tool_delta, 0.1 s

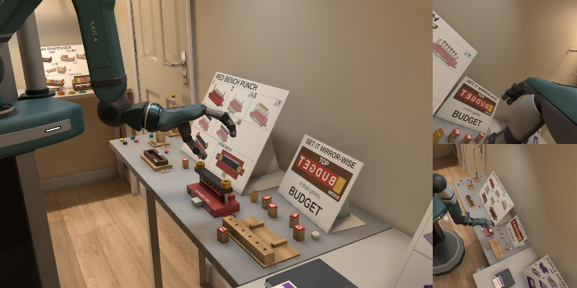R -8 289 862, 64 76 1, 76 -64 -8, 72, tips 15 3 124, 24 91 126, 7 91 126. Base. Camera 474, -1 32 95, 100 3 0

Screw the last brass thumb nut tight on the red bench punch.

R500504494494497495499t500500500i500500500m500500500 B500500500
